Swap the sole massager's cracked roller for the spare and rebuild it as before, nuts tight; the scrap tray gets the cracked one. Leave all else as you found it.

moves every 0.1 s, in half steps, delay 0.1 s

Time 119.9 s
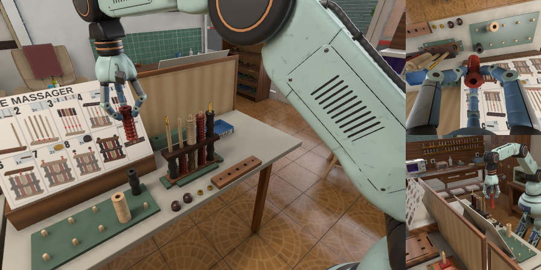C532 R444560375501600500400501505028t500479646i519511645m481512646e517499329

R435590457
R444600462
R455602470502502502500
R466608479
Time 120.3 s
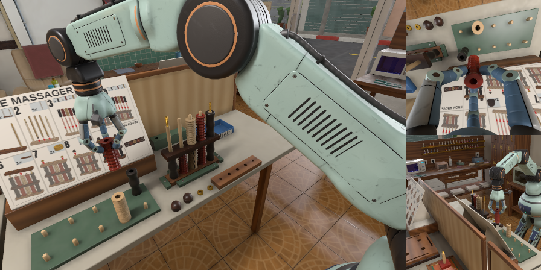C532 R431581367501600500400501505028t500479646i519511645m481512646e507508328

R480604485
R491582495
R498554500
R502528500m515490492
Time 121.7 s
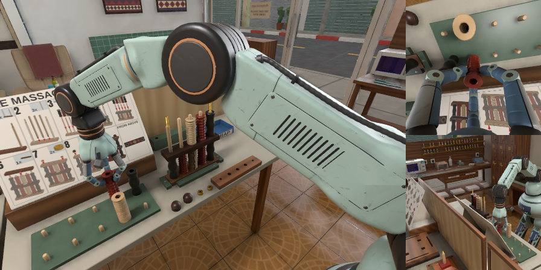C532 R428603365500600500400500506028t500479646i519511645m481511646e503515329

R500512500
R502512500498500500500
R500510500
R500510500
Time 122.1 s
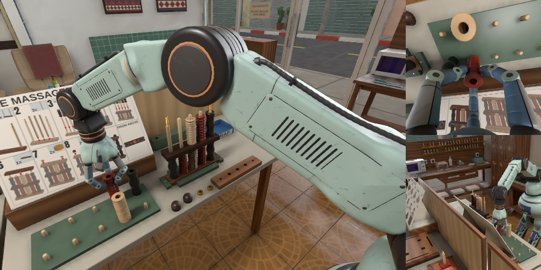C532 R429605365500600500400500506028t500479646i519511645m481511646e503516329

R500512500
R500512500
R500510500t500507497i492495496m510494495
R500506500t500501500i499499500m502499500
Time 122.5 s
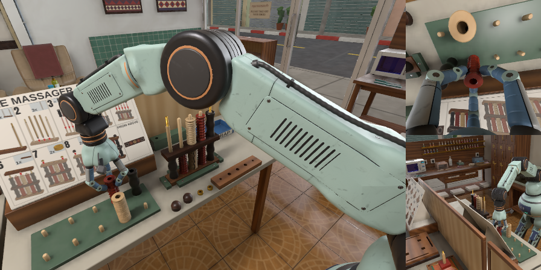C532 R428608365500600500400500506028t500479646i519511645m481511646e502517329

Rt500498500i501501500m499501500
R500500500t500496500i503502500m497502500
Ri503502500m497502500
hold
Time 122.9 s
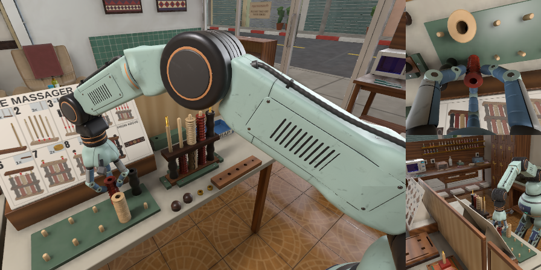C532 R428608365500600500400500506033t500475646i521512646m478513646e502517329

Rt500498500
Rt500498500i501501500m499500500
Ri501501500m499500500
hold
Rt500499500i501500500m499501500
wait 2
R500488500
R500472500
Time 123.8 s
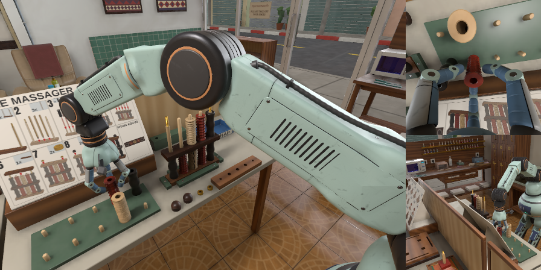C532 R429608365500600500400500506040t500472646i524514646m476514646e502517329

R500462500
R500454500500498500500
R505428503500494500500
R511404506500488500500
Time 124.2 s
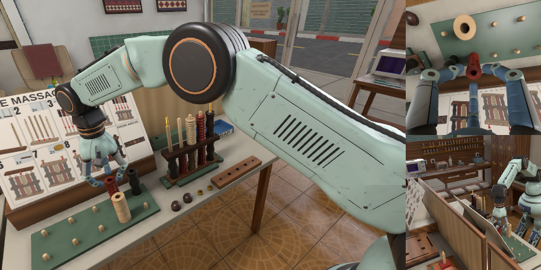C532 R429600365500600500400500505040t500472646i524514646m476514646e504514329

R525390517500486500500
R541394528500484500500
R559402542500482500500
R572416550500482498500
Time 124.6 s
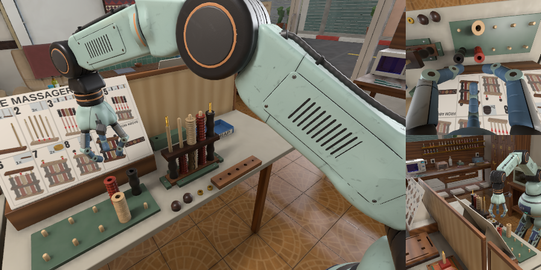C532 R435576369499600500400499493040t500472646i524514646m476515646e513502328

R584430558500482498500
R590444563500480498500
R595458567500482498500
R597468568500484500500
